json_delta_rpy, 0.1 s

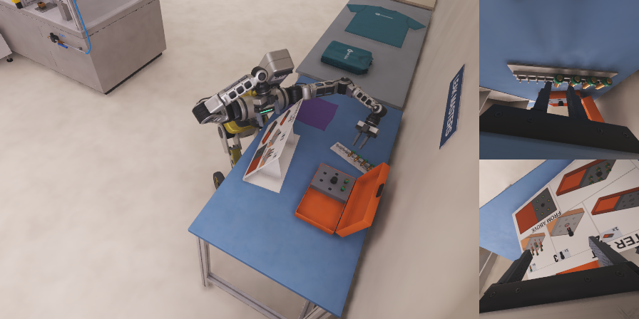R 292 -100 273, 40 16 -90, -37 93 0, 110. L 469 376 59, 31 -61 -73, 94 28 17, 30. Base. Camera 1128 -705 1218, -55 30 -78, 42 90 6

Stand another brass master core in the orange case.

{"left": {"position": {"x": 2.3, "y": -3.8, "z": -9.2}}}
